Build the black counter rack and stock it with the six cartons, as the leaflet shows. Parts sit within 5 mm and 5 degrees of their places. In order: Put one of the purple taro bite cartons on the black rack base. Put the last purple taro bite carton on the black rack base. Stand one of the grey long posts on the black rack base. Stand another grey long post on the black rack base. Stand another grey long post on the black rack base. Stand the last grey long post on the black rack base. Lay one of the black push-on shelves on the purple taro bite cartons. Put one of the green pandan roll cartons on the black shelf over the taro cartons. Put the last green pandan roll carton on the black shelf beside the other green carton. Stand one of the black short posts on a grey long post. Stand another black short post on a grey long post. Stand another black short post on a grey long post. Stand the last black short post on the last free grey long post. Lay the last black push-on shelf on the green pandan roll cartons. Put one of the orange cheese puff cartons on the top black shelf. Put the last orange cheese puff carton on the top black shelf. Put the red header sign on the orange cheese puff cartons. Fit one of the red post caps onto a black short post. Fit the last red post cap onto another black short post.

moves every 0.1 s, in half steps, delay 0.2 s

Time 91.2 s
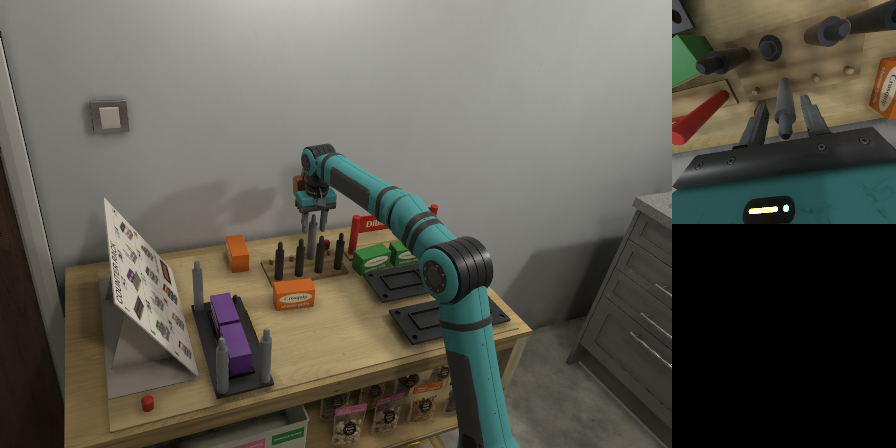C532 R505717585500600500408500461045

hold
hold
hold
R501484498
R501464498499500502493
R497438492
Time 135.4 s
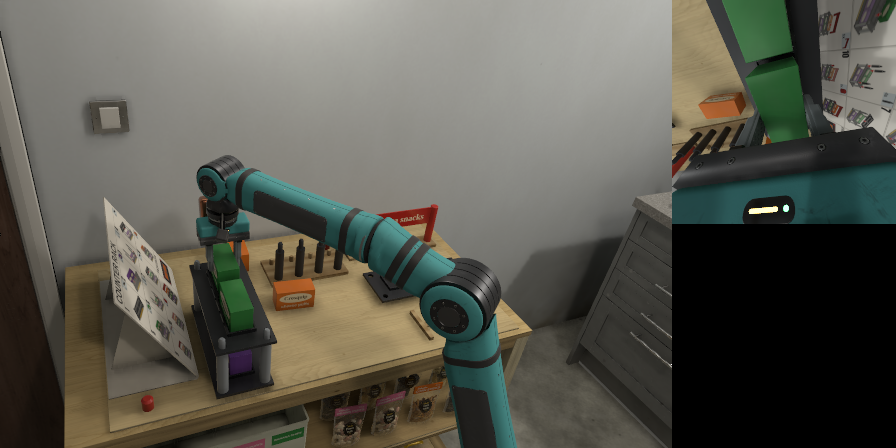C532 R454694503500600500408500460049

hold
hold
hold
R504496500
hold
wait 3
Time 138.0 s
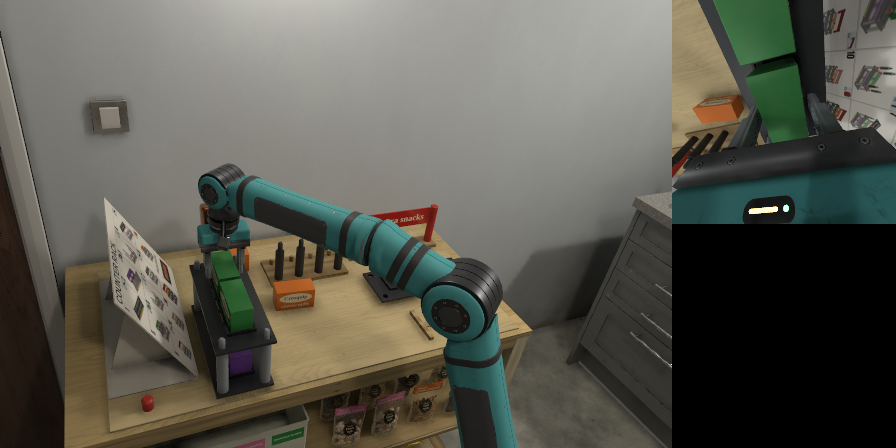C532 R454699504500600500408500460064

R512404507500500500497
R538430534
R564470560
R583504579
R591520587500500500496
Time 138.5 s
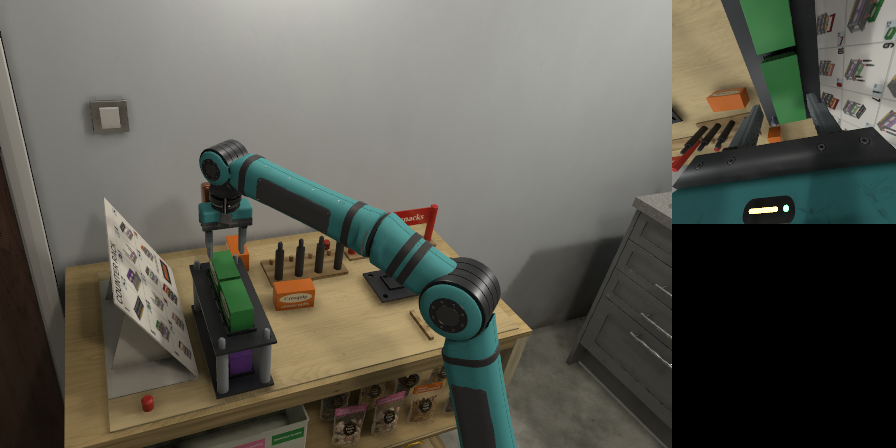C532 R456684506500600500408500460061

R593526588
R593528588
R593528588
R593526588503500499496
R593528588
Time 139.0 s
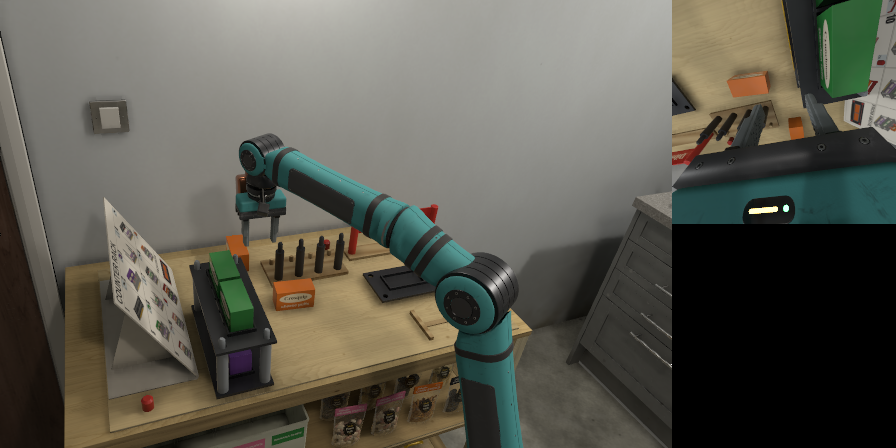C532 R476689526500600499408499460057

R591528587500500500497
R591528587500500500500
R593528588
R593528588
R593528588503500499496
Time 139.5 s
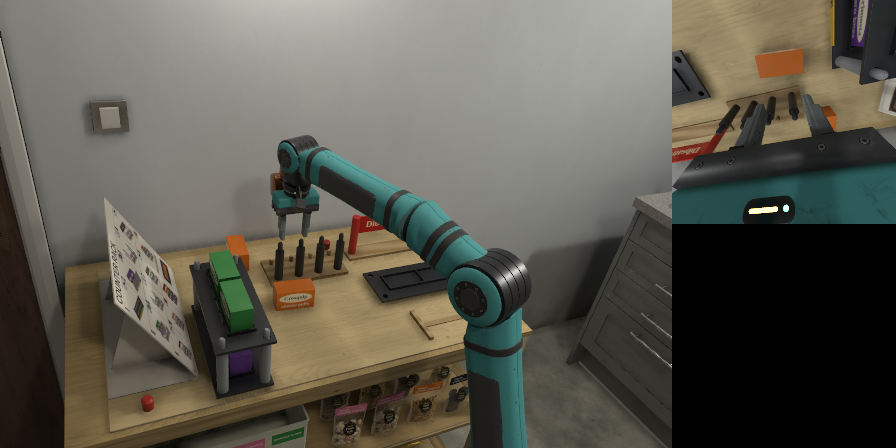C532 R496695545500600499408499460050

R591528587
R589526586
R583524579500500500500
R574522571
R560518554
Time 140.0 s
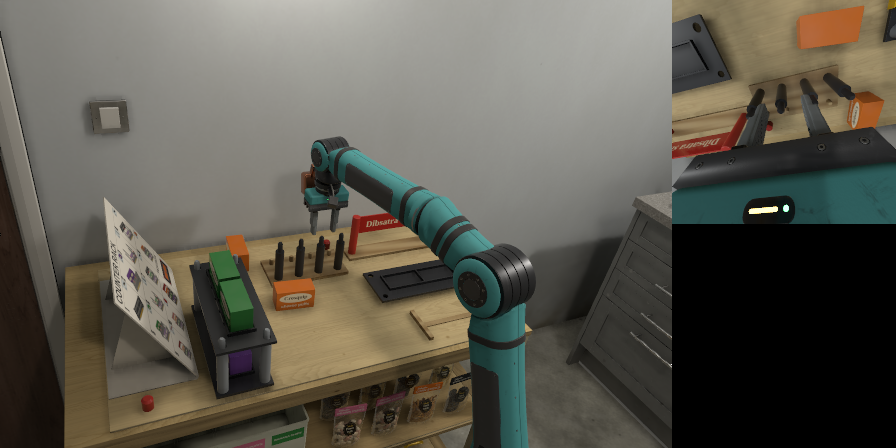C532 R513701563500600500408500460046

R542512538500500500497
R529506523
R518502514
hold
R506498502
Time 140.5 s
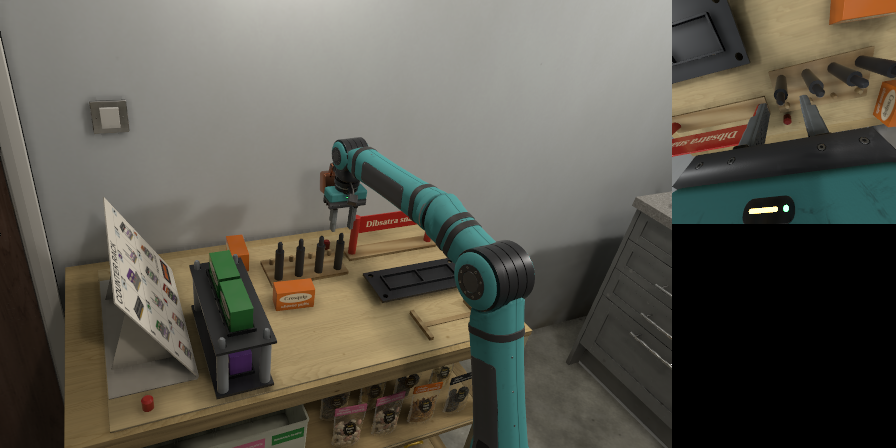C532 R525705574500600499408499460043

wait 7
R501498498
hold
hold
R501516498
R499536497
R498552499
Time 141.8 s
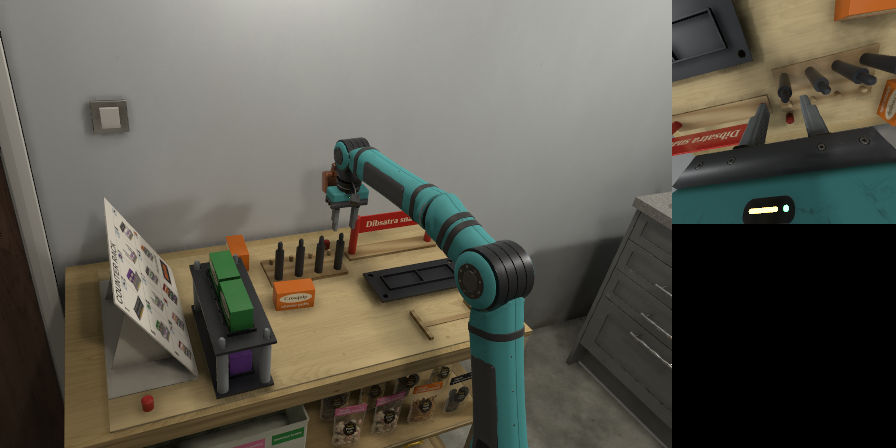C532 R526706575500600499408500460043

R500558500
R501558498
R503556499
R501546498
R503534499
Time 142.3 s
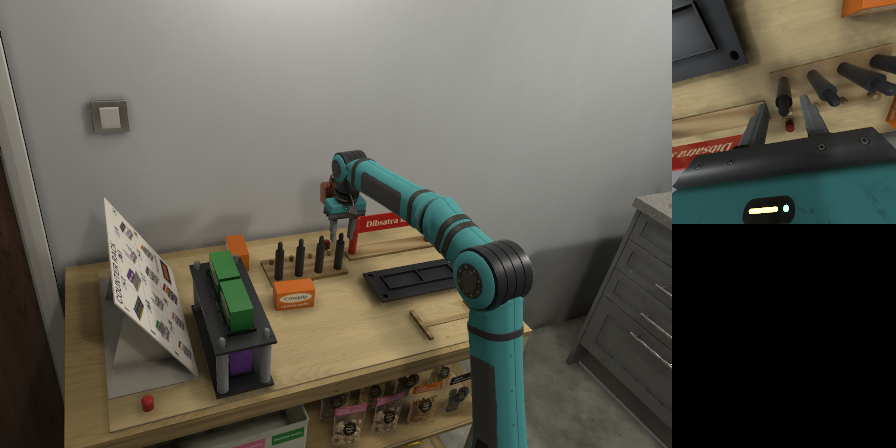C532 R525718575500600499408500460043

R503522499
R503512499
hold
R501500498
hold
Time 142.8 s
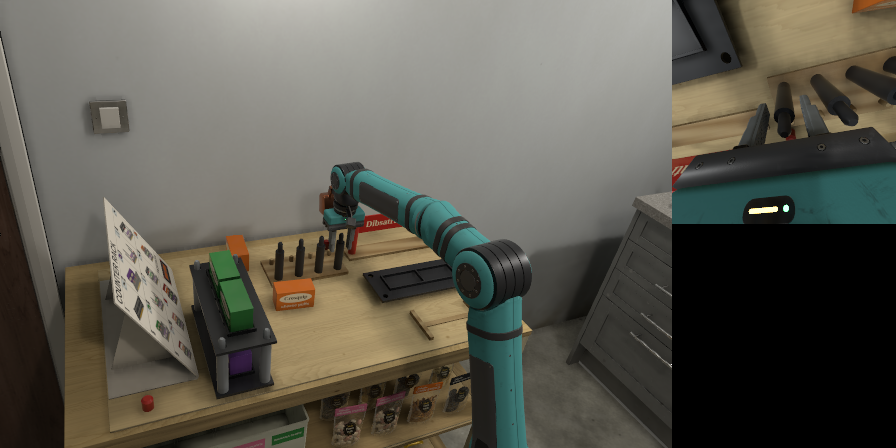C532 R525724575500600499408500460043

hold
R503498499502500501475
hold
hold
hold
R501486498
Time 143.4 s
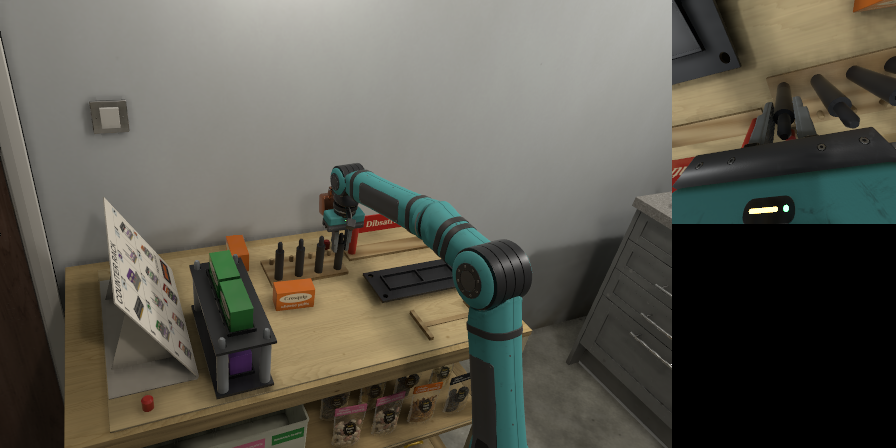C532 R525725575500600500408500460024

R501464498500500500493
R501436498
R503410499
R498394488
R490384474
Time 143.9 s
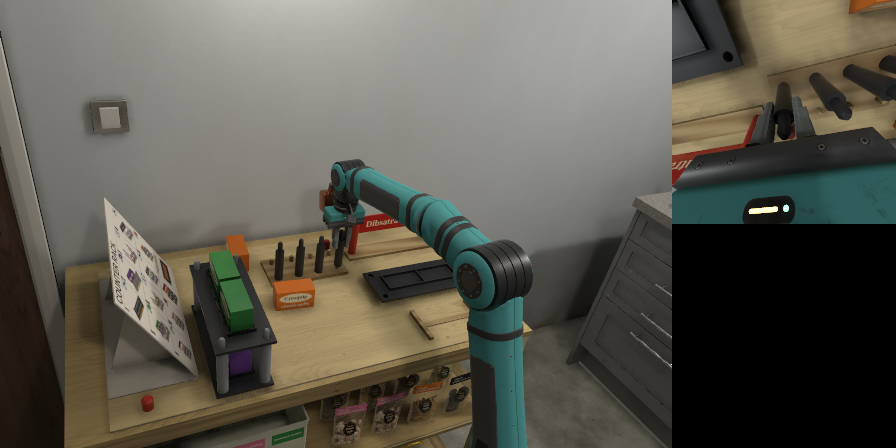C532 R525718575500600500408500460024

R476392449
R463410423
R454426404
R449436395
R447440395
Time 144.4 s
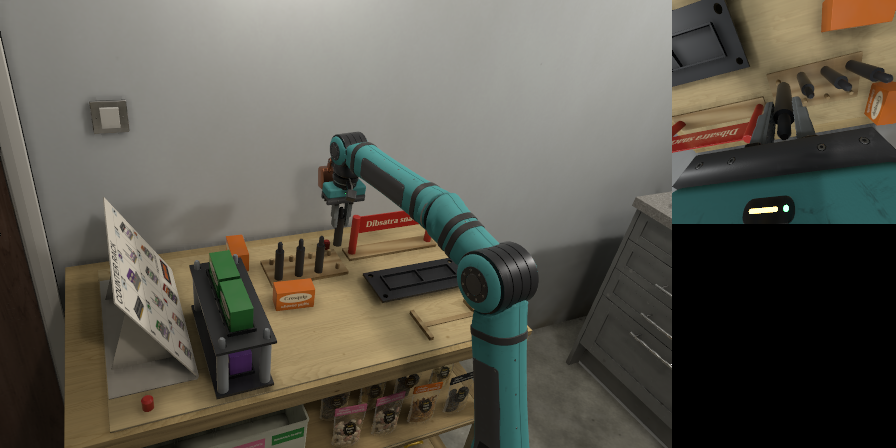C532 R522698568500600500408500461024

R449442395
R450442394
R448442393
R449444391
R447448390
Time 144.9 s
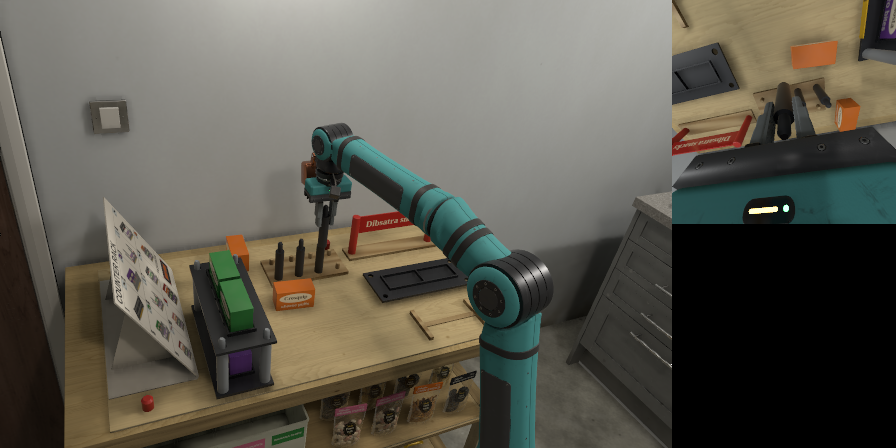C532 R509684544500600500408500460024

R447452390
R446454388
R446458388
R444462387
R445468385
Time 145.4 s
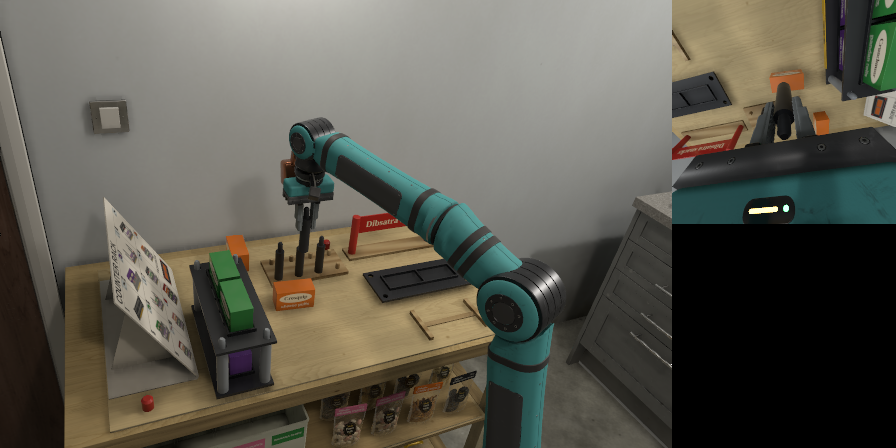C532 R497674520500600501408500460024

R443474384
R443478384
R443480384
R444484382
R444488382
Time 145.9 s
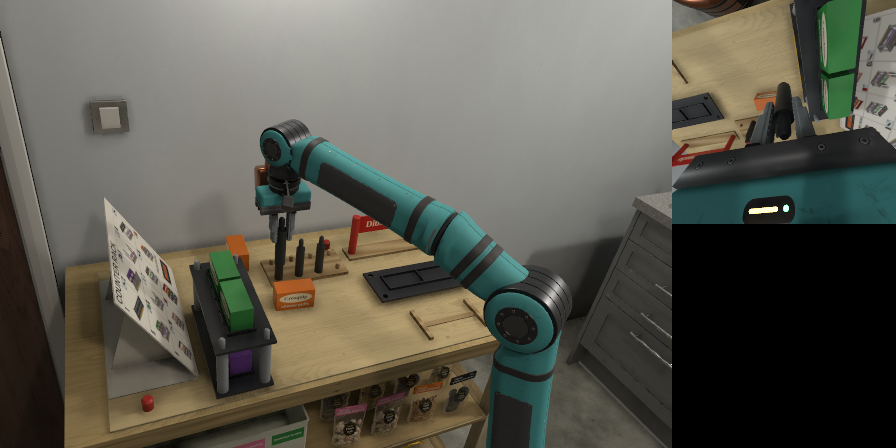C532 R484668495500600501408500460024

R444490382
R444492382
R445502385
R446520388
R454542404
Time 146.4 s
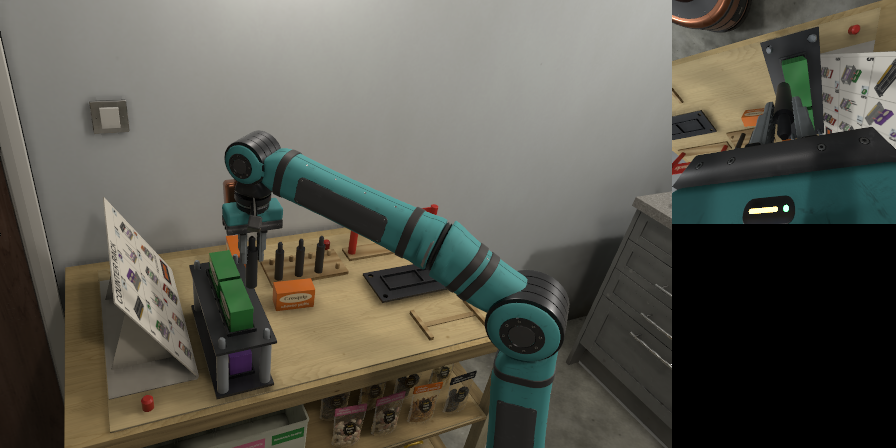C532 R471666470500600501408500460024

R465564429
R480570456
R492562477
R500542489
R502526494
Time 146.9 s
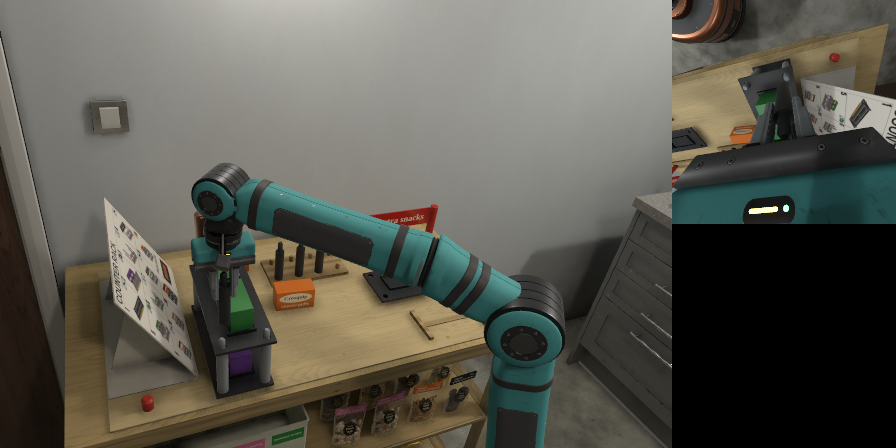C532 R463678454500600500408500460024

R503514499
hold
R503500499
hold
hold
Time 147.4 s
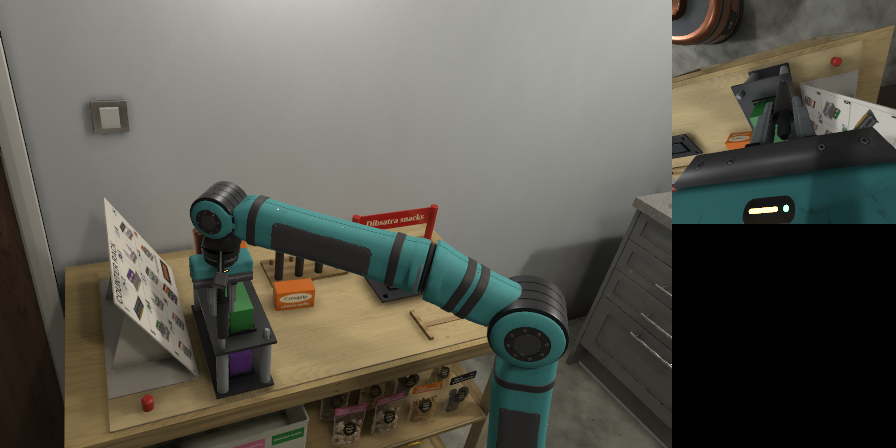C532 R462683453500600500408500460024

R503500499
R503504499
R503508499
R503510499
R503512499
R503512499500500500500
R503512499
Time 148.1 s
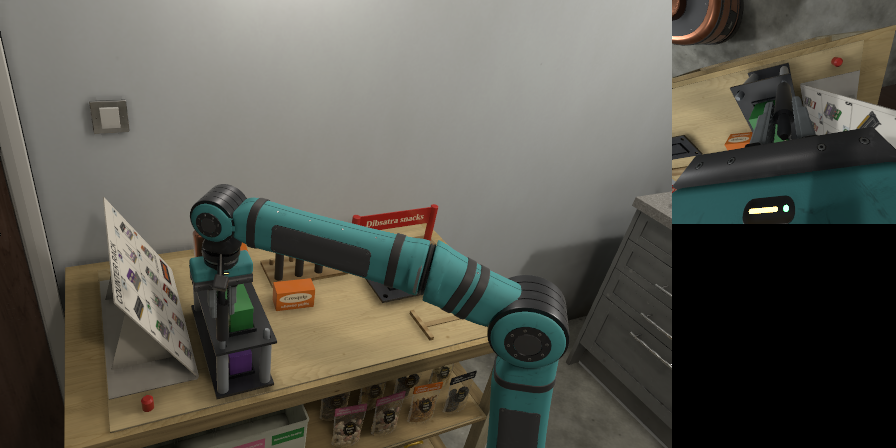C532 R462685453500600500408500460024

R503510499
R503512499
R503512499
R503512499
R503510499
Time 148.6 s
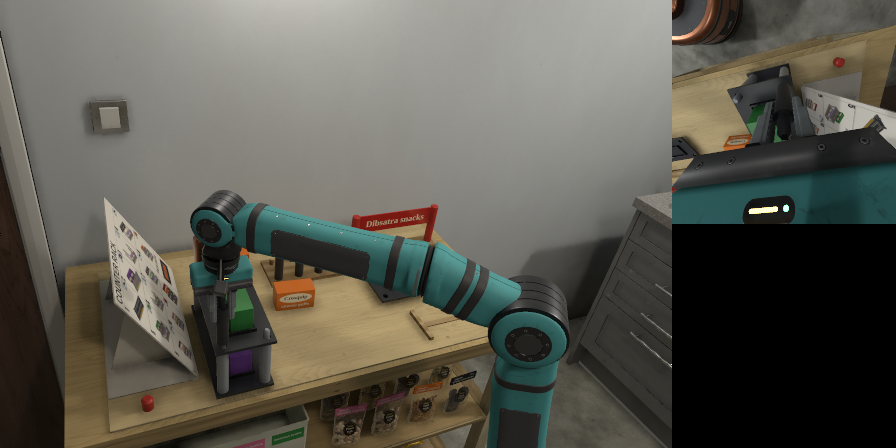C532 R462688453500600500408500460024

R503510499
R503510499
R503508499
hold
hold
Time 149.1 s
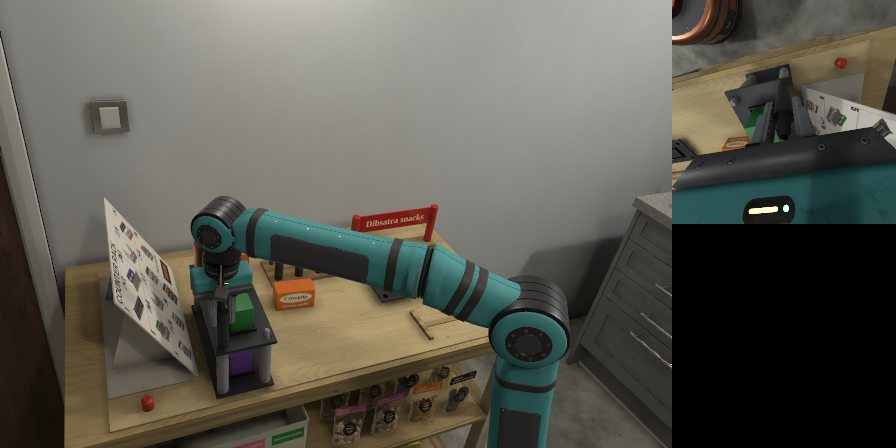C532 R462691453500600500408500460024

R503498499500500500515
R503490499
R503470497
R503444497
R502424496
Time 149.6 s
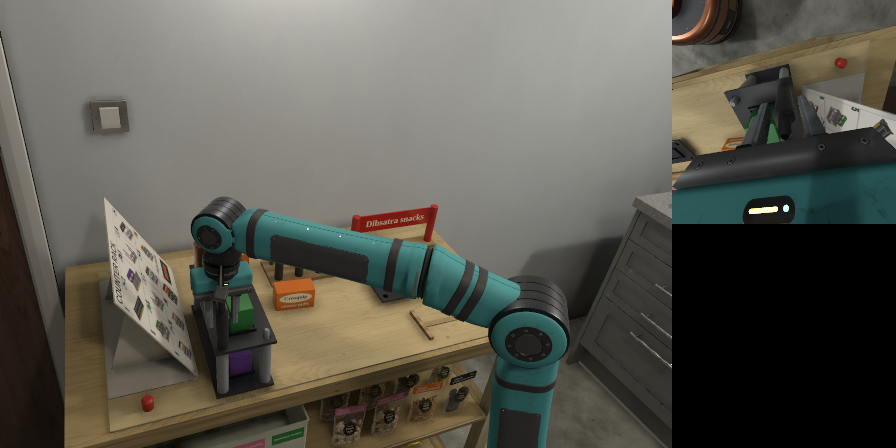C532 R462690453500600500408500460039

R502416501
R505422519
R512438542
R518472575
R522508601
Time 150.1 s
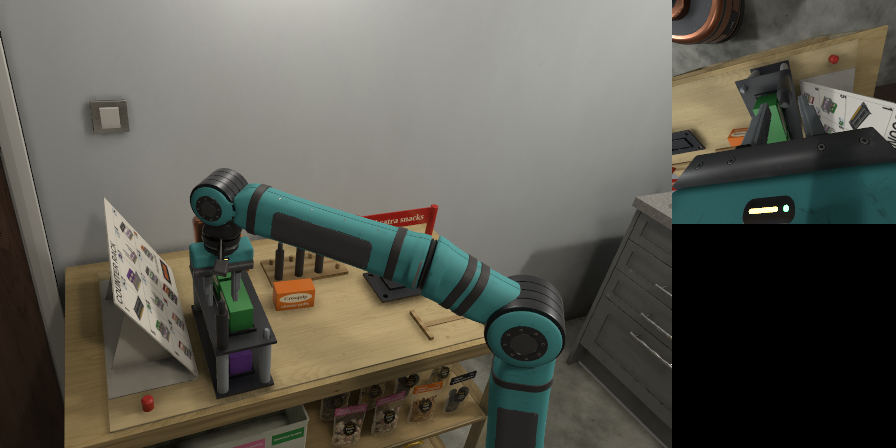C532 R463674456499600500408499460039

R526532618
R526540622
R528538621
R528538621502500501503
R528538621
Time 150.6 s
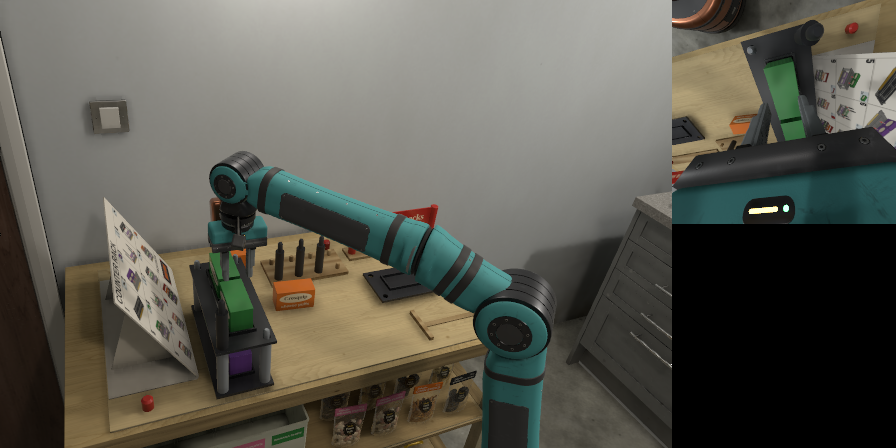C532 R467679477500600499408499460039

R528540623
R526540622
R528540623
R526540622
R528540623
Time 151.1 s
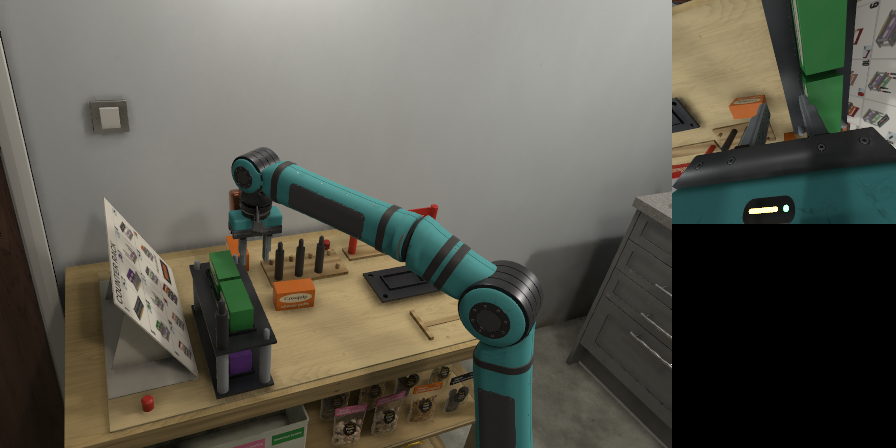C532 R472688504499600499408499460042

R528540621
R528540621
R526540622
R527538620
R526536611
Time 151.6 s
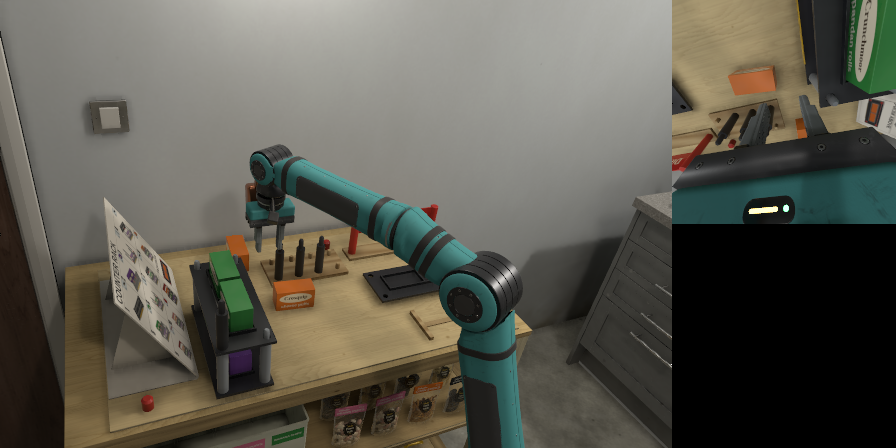C532 R478698534499600500408499460042

R523530599501500498503
R517524577
R513516556
R511510535
R507504520
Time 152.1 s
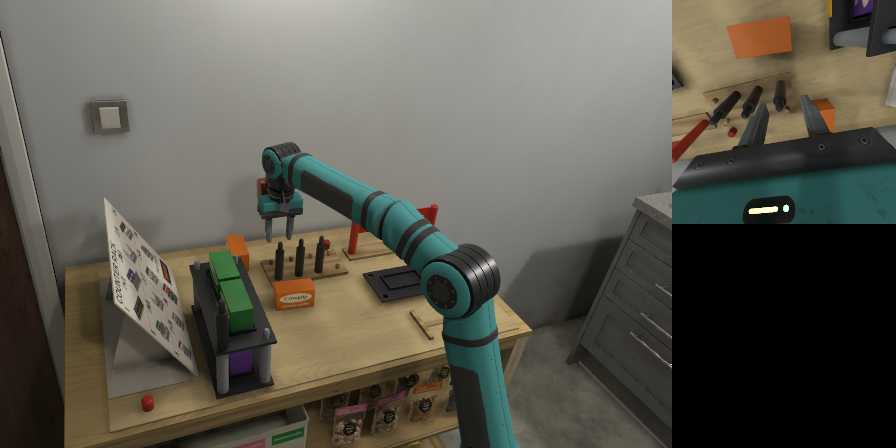C532 R482705554500600499408500460045

hold
R503498503
hold
hold
hold
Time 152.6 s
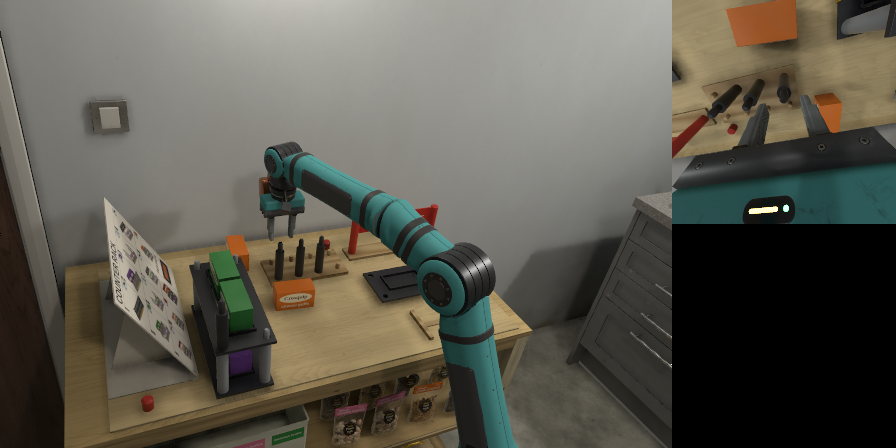C532 R483706557500600500408500460045

R503516499
R503536499
R503552499
R503558499
R503558499
R503556499
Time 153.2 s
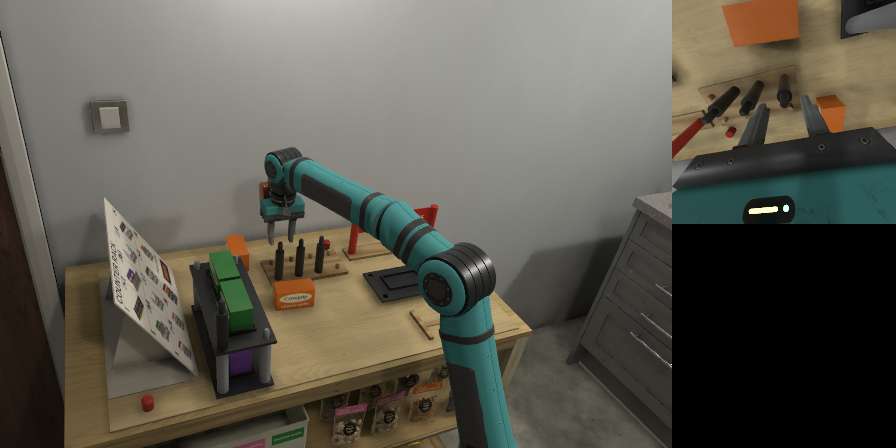C532 R483712557500600500408500460045

R503544499
R503532499
R503520499
R503514499
hold
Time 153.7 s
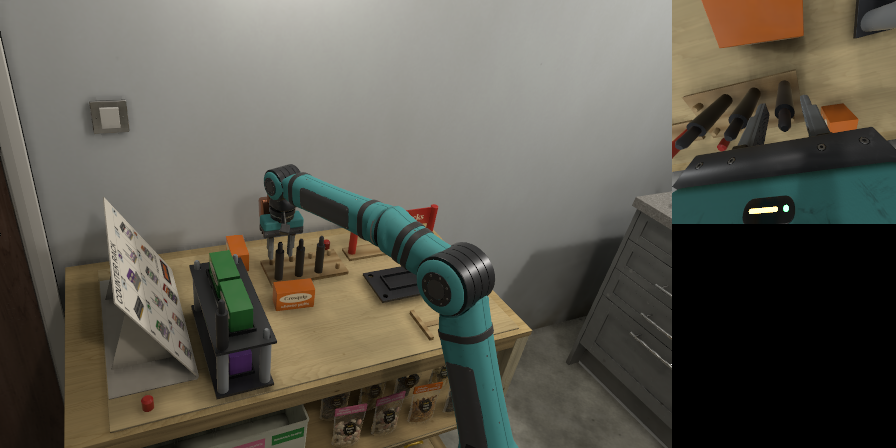C532 R483723557500600500408500460045

hold
hold
hold
R503496499499500502473
hold
hold
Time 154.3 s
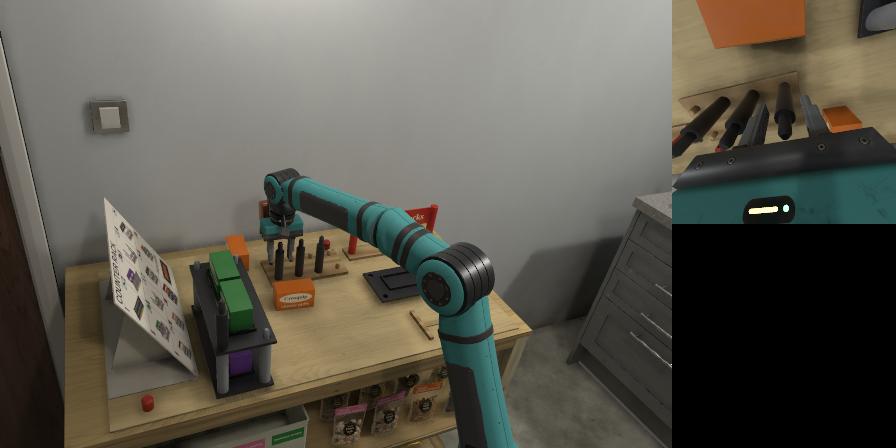C532 R483725557500600500408500460037

hold
R503484499
R503462499502500501493
R501432498
R501404498
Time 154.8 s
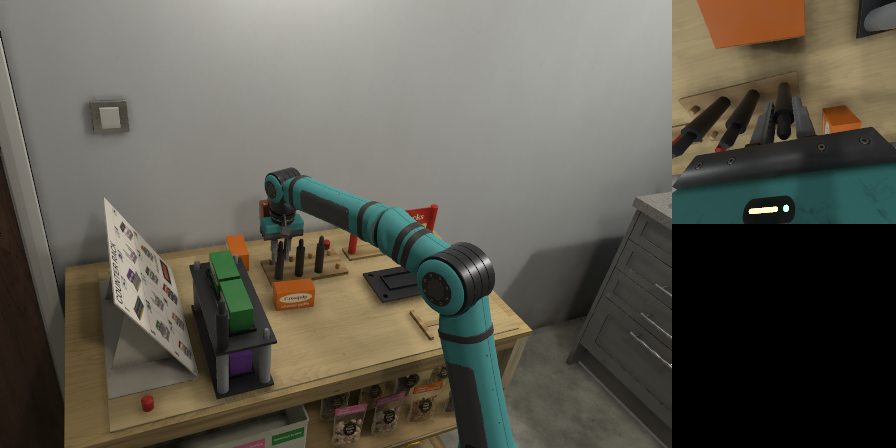C532 R483724557500600499408499460024

R493386491
R480378481
R459382463
R440394446
R426408434
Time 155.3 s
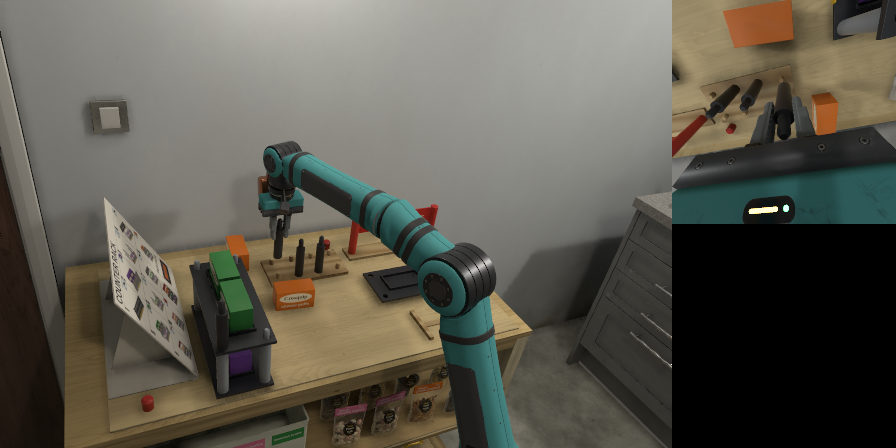C532 R480700555499600500408499460024

R418416428
R413428423
R408442419498500499500
R404460415
R400476413
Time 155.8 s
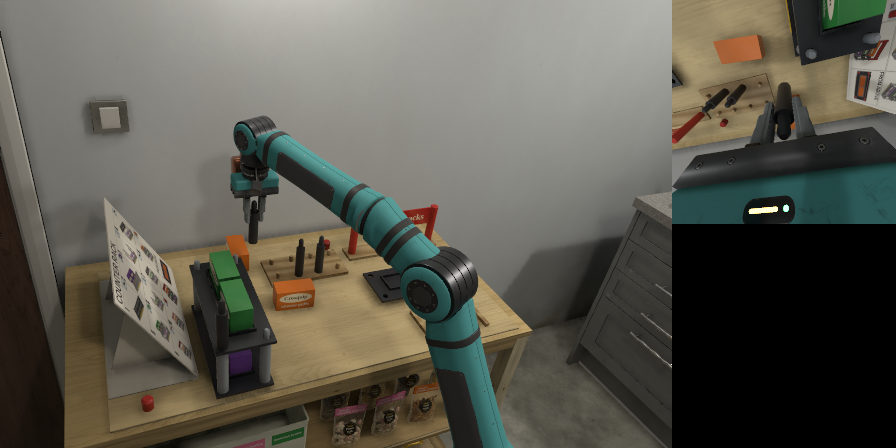C532 R462683539500600500408500460024

R402494414
R408506419
R424512433
R443512450
R462506466
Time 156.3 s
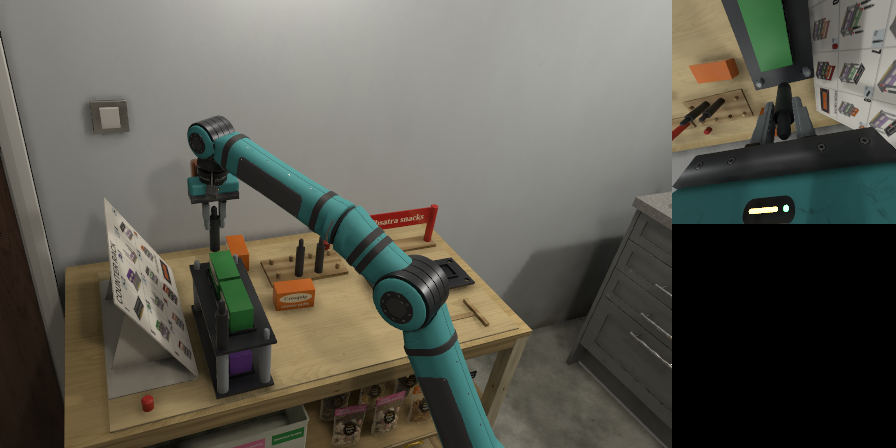C532 R442681523500600500408500460024

R477502477
R488500486
hold
hold
hold
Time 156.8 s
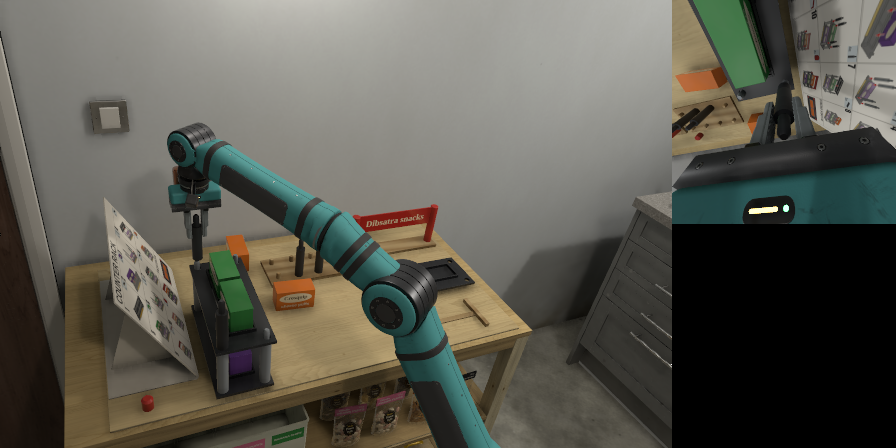C532 R435683517500600500408500460024

R503498499
R501502498
R501506498
R501510498502500501500
R503510499
R503510499
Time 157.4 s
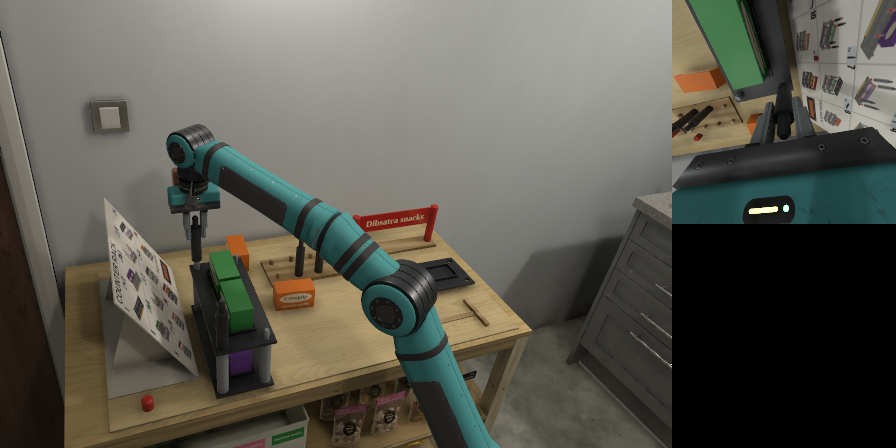C532 R435684517500600500408500460024

R503510499
R503512499
R503512499
R503510499
R503510499
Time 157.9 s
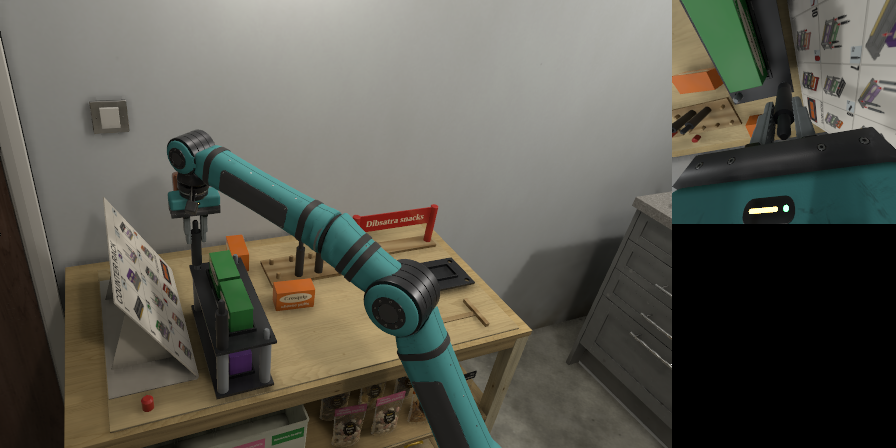C532 R435688517500600500408500460024

R503510499
R503512499
R503512497
R503508497
hold
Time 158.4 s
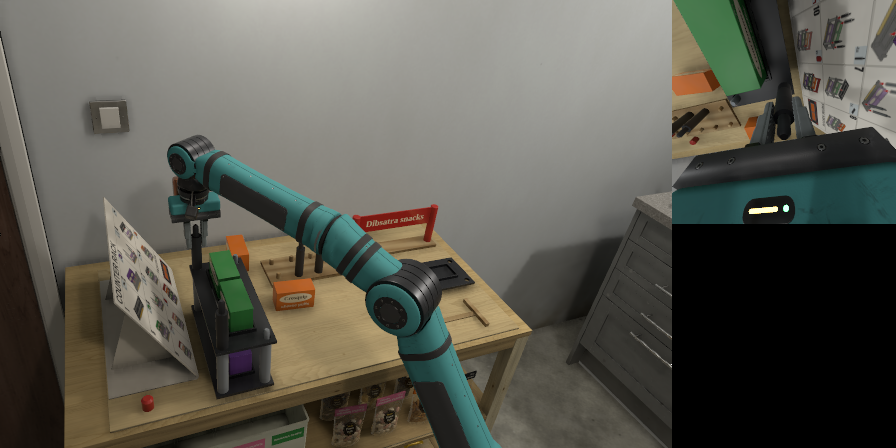C532 R435691517500600500408500460024

R501504498
hold
hold
R503498499500500500515
R503490499
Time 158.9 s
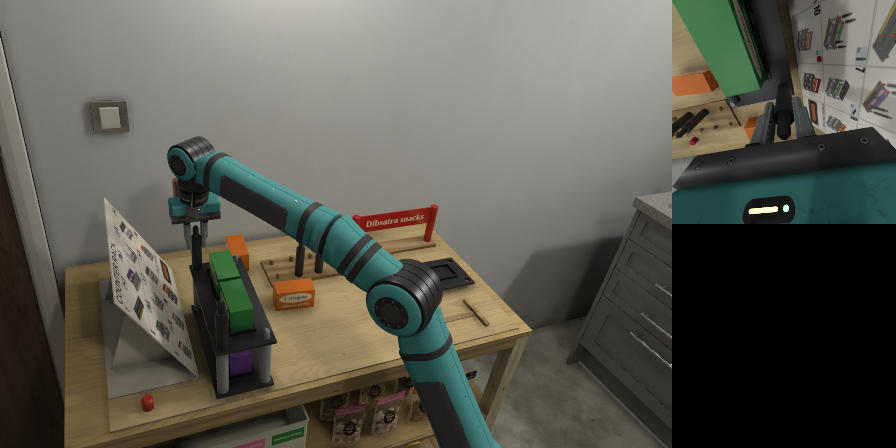C532 R435691517500600501408500460024

R503468499
R503442497
R503422497
R503412499
R509402504
